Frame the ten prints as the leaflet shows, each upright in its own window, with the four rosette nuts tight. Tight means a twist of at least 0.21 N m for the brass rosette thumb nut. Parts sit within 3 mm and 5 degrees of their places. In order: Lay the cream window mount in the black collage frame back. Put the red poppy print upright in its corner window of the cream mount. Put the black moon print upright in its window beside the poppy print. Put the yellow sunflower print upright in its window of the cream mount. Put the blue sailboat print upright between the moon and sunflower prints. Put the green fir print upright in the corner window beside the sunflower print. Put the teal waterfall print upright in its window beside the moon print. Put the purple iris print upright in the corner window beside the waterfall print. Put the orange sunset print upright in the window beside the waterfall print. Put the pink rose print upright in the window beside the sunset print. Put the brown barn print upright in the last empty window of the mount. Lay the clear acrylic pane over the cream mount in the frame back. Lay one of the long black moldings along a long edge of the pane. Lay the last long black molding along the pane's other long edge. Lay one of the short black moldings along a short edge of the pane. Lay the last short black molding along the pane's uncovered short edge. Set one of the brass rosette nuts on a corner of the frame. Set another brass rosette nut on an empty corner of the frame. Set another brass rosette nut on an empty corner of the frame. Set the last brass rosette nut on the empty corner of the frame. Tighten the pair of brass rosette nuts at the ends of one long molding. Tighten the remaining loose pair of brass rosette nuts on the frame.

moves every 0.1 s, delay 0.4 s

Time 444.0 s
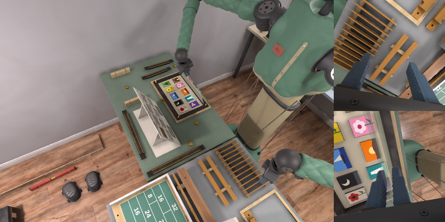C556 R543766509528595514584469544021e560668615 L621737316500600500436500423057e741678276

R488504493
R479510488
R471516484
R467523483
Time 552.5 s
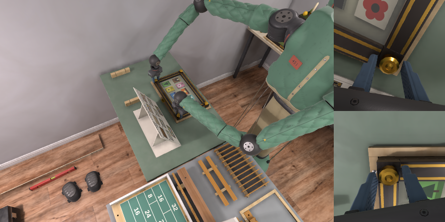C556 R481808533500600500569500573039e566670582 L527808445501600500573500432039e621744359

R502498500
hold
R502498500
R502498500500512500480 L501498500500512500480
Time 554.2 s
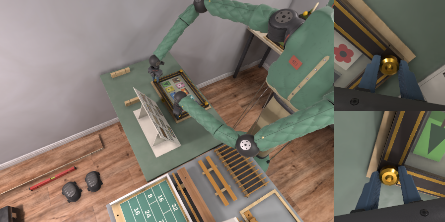C556 R481808532500600500575500433029e565670582 L527808445500600500434500425029e609727351

R502498500500556500500 L502498500500555500500
R502498500500556500500 L502498500500556500500e488483508
R502497500500555500500 L502498500500555500500
R502497500500556500500e493505492 L502498500500556500500
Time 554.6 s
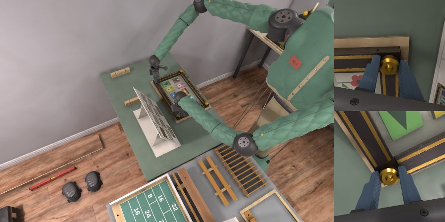C556 R481808533500600500512500401029e566670582 L527808445500600500401500488029e605721349

R502497500500556500500 L503498500500556500500
R502497500500556500500 L503498500500556500500e491487510
R502497500500555500500e491505491 L503498500500555500500
R502497500500555500500 L502498500500555500500
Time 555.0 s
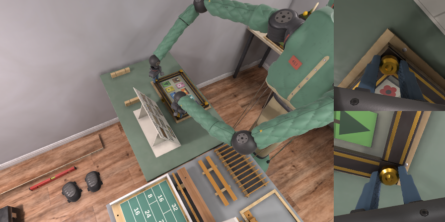C556 R481808533500600500429500430029e566670582 L527808445500600500430500571029e600712349

R501497500500532500510 L502498499500532500510
R501497500500488500500 L503498499500488500500
R501497500500456500500 L503498499500456500500e504512509
R502498500500444500500 L502498499500444500500
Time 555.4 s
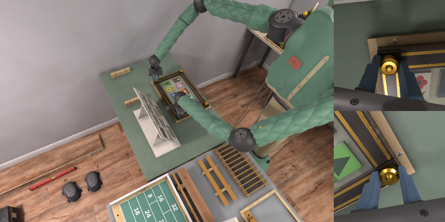C556 R481808533500600500400500494029e566670582 L527808445500600500493500600029e597707349

R502498499500445500500 L500498500500444500500
R502499499500445500500 L502500500500445500500e507518510
R501498499500444500500 L501498500500444500500
R501498499500444500500e492504491 L501498499500445500500
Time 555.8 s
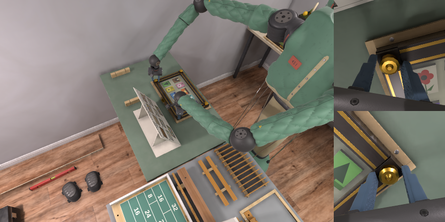C556 R481808533500600500402500481039e566670582 L527808445500600500481500598039e598708349

R501498500500443500500 L501499499500443500500
R501497499500445500500 L502499499500445500500e507517511
R502498500500444500500 L502499500500444500500
R502498500500444500500 L501498500499444501500
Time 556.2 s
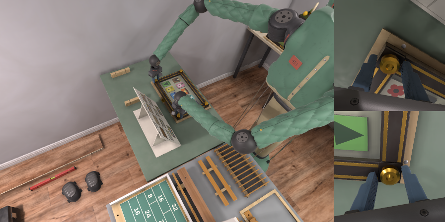C556 R481808533500600500437500422039e566670582 L527808445500600500422500563039e601713349

R502498500500444500500e493504492 L501498500499444501500
R501498499500445501500 L502498500500445500500
R501497499500445501500 L502499500501445500500e509518514
R502498500500445500500 L501499499500445500500
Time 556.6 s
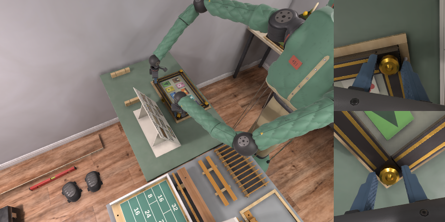C556 R481808533500600500525500403039e566670582 L527808445500600500403500475039e606723350

R502498500500444500500 L501498499500444500500
R502499500500444500500e492505491 L502499500500444500500e511519518
R502498499500444500500 L502498500499444501500
R501497499500443501500 L501498500499444501500
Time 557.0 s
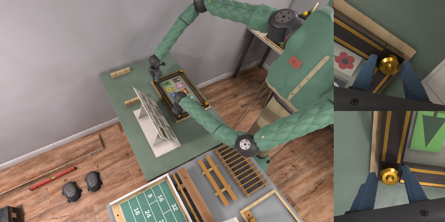C556 R481808533500600500581500442039e566670582 L527808445500600500442500418039e610729351

R502498499500443501500 L502499500500444500500e512518522
R502498500500444500500 L502499500500444500500
R501498499501468500480 L501499500500468501480
R501498500500513500500e493504492 L501499500500512501500
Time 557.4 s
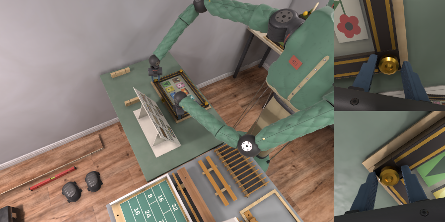C556 R481808533500600500598500519039e565670582 L527808445500600500520500402039e616737355

R501497499500544500500 L500497499500544500500
R501497500500554500500 L501498498500554500500e478476493
R501497500500555500500 L501498499500555500500
R501497500501556500500e493504492 L501498499500556500500
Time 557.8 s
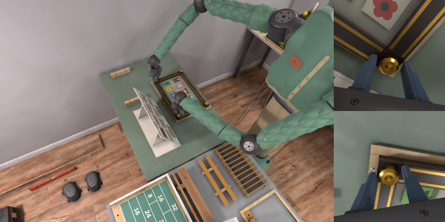C556 R481808533500600500563500578039e566670582 L527808445500600500578500438039e622745361

R502497500501557500500 L501498499500557500500
R502497500500556500500 L501498499500557500500
R502497500500556500500 L501498499500557501500e482477500
R502497500500557500500 L501498500500557501500
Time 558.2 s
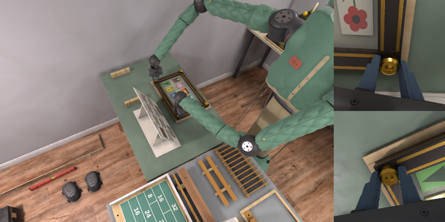C556 R481808533500600499598500519028e566670582 L527808445500600500520500402029e616737355

R502497500500557500500e491504491 L501498499500557500500
R502497500500555500500 L501498500500556500500
R502497500500555500500 L502498500500556500500
R502497500500556500500 L502498500500556500500e487482507
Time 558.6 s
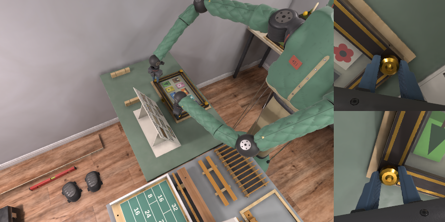C556 R481808533500600500581500442028e566670582 L527808445500600500442500419029e610729351

R502497500500556500500 L502498500500556500500
R502497500500556500500 L502498500500556500500
R502497500500555500500e492505491 L502498500500555500500e489485509
R502497500500555500500 L502498500500555500500
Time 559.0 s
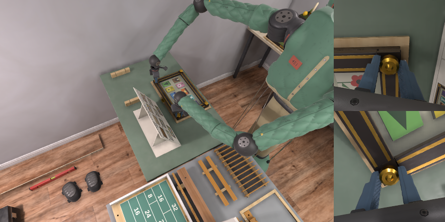C556 R481808533500600500513500401028e566670582 L527808445500600500401500488029e605721349

R502497499500556500500 L502498500500556500500
R502497500500555500500 L503498500500555500500e492488510
R502497500500555500500 L503498500500555500500
R502497500500555500500e492505491 L503498499500555500500e492489511
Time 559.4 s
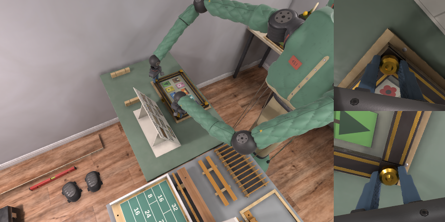C556 R481808533500600500437500423028e566670582 L527808445500600500423500563029e601713349

R502497500500544500500 L503498499500544500500
R501497500500522500500 L502498499500522500500
hold
hold
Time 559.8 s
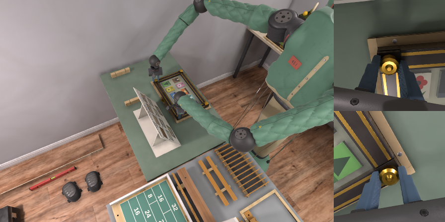C556 R481808533500600500400500493028e566670582 L527808445500600500493500600029e597707349

hold
L502498499500500500500
hold
hold
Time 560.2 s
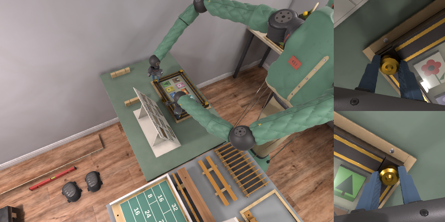C556 R481808533500600500406500533028e566670582 L527808445500600500533500594029e596704350

hold
R502497500500478500511 L502498499500477500510
R502497500500456500500 L502498499501455500500
R502497500500446500500 L502498499501445500500e506517507
R502498499500445500500 L502499499500444500500
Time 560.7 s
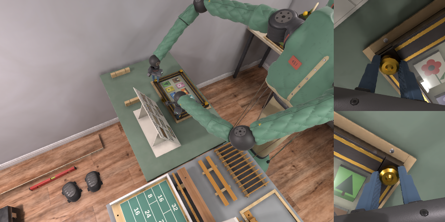C556 R481808533500600500406500533028e566670582 L527808445500600500534500594029e596704350

R501498499500444500500e492505491 L501499500500444500500
R501499500500444500500 L502499500500444500500
R500498499500445500500 L501498499500445500500e506516510
R502498499500445500500 L501499499500445500500
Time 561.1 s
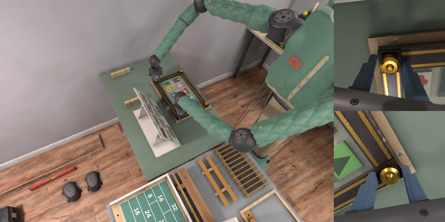C556 R481808533500600500403500474039e566670583 L527808445500600500474500597039e598708348

R502497499500444500500 L501499499500444500500
R502498500500444500500e492505492 L502499499500444500500e507518512
R501498500500443500500 L502498500500443500500
R501497499500443501500 L501498500499444500500
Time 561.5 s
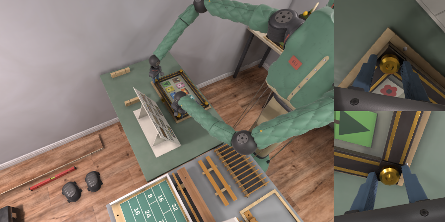C556 R481808533500600500452500412039e566670582 L527808445500600500412500547039e601714349

R502498500500444500500 L501499500499445500500
R502498500500445500500e492505491 L501498500500445500500e509518514
R501498499500446500500 L502498500500445501500
R501497499500444501500 L502498500500443501500
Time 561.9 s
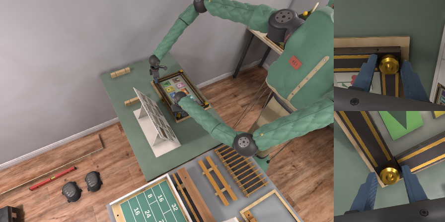C556 R481808533500600500532500405039e566670582 L527808445500600500406500467039e605721349

R502498500500444501500 L502499500500444500500e510518517
R502498500500444500500 L502499499500444500500
R502498499501444500500e492504491 L501498500500445500500
R502498499500445500500 L501499500500445500500
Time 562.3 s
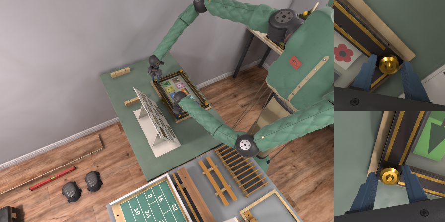C556 R481808533500600500591500458039e566670582 L527808445500600500458500409039e610730351

R501497500500445500500 L501498500500445501500e511517522
R501498500500449500480 L502499499499450500480
R502498499500484501500 L502498499500485500500
R502499500500528500500 L501499500500528501500e487487499
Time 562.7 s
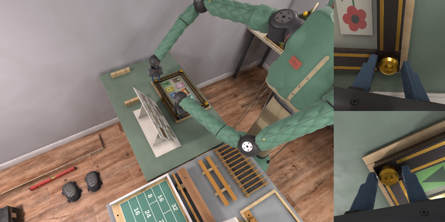C556 R481808533500600500593500538039e566670582 L527808445501600500538500408039e617739355

R501498500500551500500e493504492 L500498499500550501500
R501498500500556500500 L501498499500556500500
R501498500501556500500 L501498499500557500500
R501498500501556500500 L501498499500557501500e481477496
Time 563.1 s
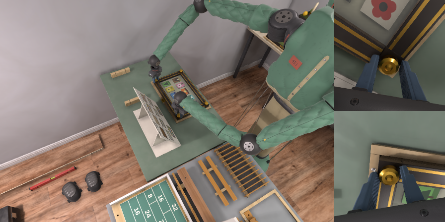C556 R481808532500600500569500572029e566670582 L527808445501600500572500431029e622745360

R501498500500556500500 L501498499500557501500
R501498500500555500500e494504493 L501498499500556500500
R502498500500557500500 L501498499500557500500
R501498500500556500500 L501498500500556500500e484479503
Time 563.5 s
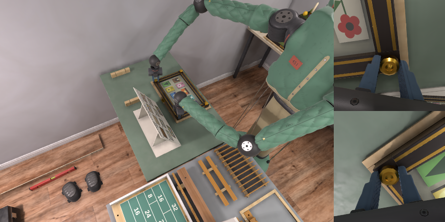C556 R481808532500600500600500500029e566670582 L527808445500600500501500400028e615737355

R502498500500555500500 L501498500500556500500
R502498500500555500500e493503492 L501498500500556501500
R502498500500556500500 L501498500500556501500
R501498500500556500500 L501498499500556500500
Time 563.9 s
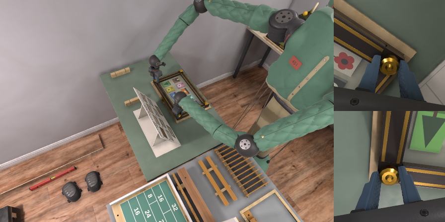C556 R481808532500600500568500427029e566670582 L527808445500600500427500431028e609728351

R501498500500555500500 L501498500500556500500e487482507
R502498500500557500500e494505493 L501498500500557501500
R502498500500556500500 L502498500500556501500
R501498500500555500500 L502498500500555501500
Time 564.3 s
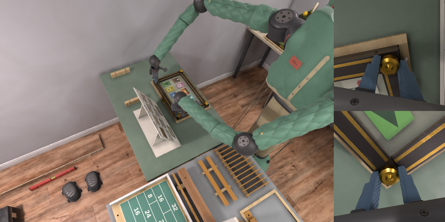C556 R481808532500600500494500400029e565670582 L527808445500600500400500505028e604720349

R501498500500555500500e493505492 L502498500500555500500
R502498500500557500500 L502498500500556500500
R501498500500556500500 L502498499500556500500e492488510
R501498500500551500510 L502498499500551500511
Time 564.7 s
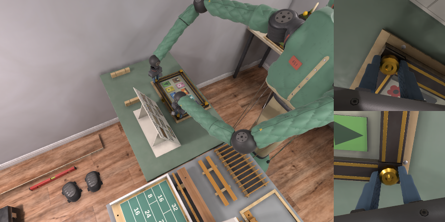C556 R481808533500600500424500435029e566670582 L527808445500600500436500576028e600712349

R501498500500515500500 L502498499500515500500
R501498500500473500500 L502498499500473500500e502509508
R502498500500449500500 L502498499500449500500
R502497499500445500500e492504491 L501498499500444500500
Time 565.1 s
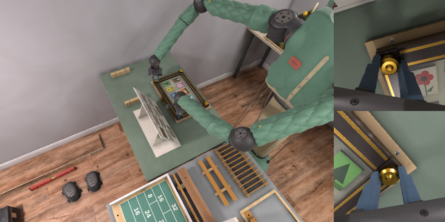C556 R481808533500600500402500519029e566670582 L527808445500600500519500598028e596705350

R502497499500445500500 L501498500500445500500
R501497499500445501500 L502499500500445500500e506516510
R502499500500445500500 L501499499500445501500
R501498500500444500500e492504491 L501498499500444500500
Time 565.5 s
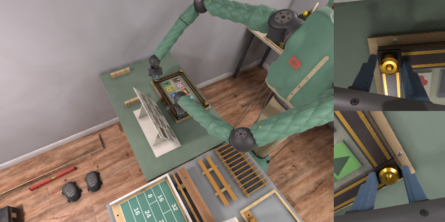C556 R481808533500600500404500473039e566671582 L527808445500600500473500596039e597707349

R501498499500444500500 L501498499500445500500
R501498499500443501500 L502499500500443500500
R502499500500445500500 L502499500500444500500e507518512
R502498500501445500500 L502499500499445500500
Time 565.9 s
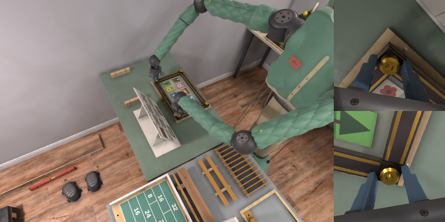C556 R481808533500600500452500412039e566670582 L527808445500600500412500547039e601714349

R502497499500444500500e493505492 L501498500499445500500
R502498499500444500500 L502499500500444500500
R501497500500444501500 L501498499500444501500
R502498500500444500500e493505492 L502499499500444501500e510519515
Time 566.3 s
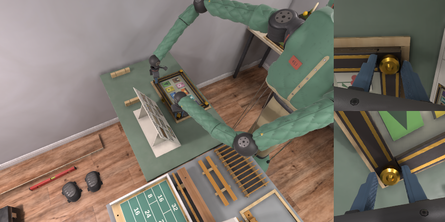C556 R481808533500600500532500405039e566670582 L527808445500600500405500468039e605721349

R502498500500444500500 L502498500500445500500
R501498499500444500500 L502499500500444500500
R502498500500444500500 L501499500500443500500e511519520
R501498500500444500500 L501498500500444500500
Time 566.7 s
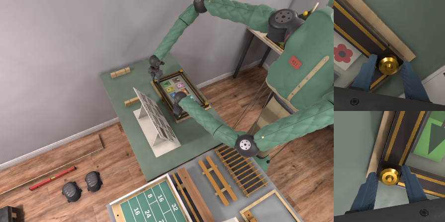C556 R481808533500600500594500467039e566670582 L527808445500600500467500405039e612731352

R501498499500444501500e493504492 L501498500500445501500
R502498499500446501500 L502499500500447501500
R501497499500464500500 L502499499500464500500e505509517
R502498500 L502499499
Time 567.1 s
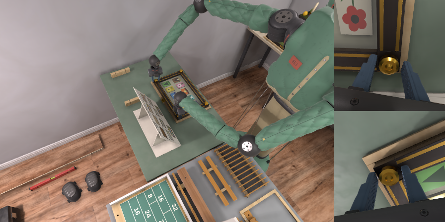C556 R481808533501600500593500537039e566670582 L527808445501600500538500407039e616738355

R501498499500498500500
hold
R502498500500503500480 L501498500500502501479
R502498500500521500500 L501498500500520501500
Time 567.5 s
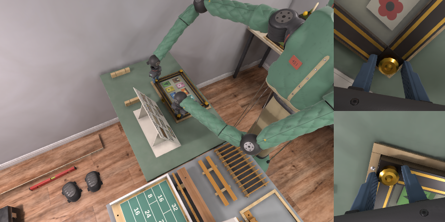C556 R481808533500600500553500585039e565670582 L527808445501600500585500447039e622745360

R502498500500542500500e494504493 L502498500500542500500
R502498500500553500500 L502498499500554500500
R501498500501554500500 L501498499500555500500e480476495
R501498500501557500500 L502498499499557500500
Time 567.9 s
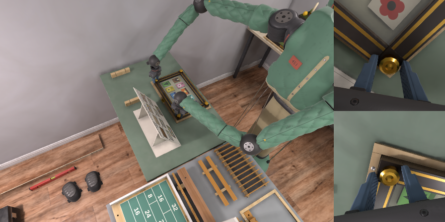C556 R481808533500600500557500582039e566670582 L527808445500600500583500444029e622745360

R501498500500556500500 L502498499499556501500
R502498500500557500500e493505493 L502498499500557500500e482477499
R501498500500555500500 L502498499500555500500
R501498500500555500500 L502498499500555500500
